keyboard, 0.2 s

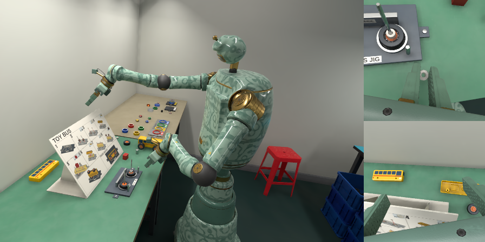R -453 393 1147, -63 77 -11, -17 0 98, 110. L -101 656 983, -50 83 24, 43 -1 90, 13. Base. Camera 720, 4 37 93, 99 -12 0

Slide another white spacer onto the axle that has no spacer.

L> a19 r22 s34 q6 x4
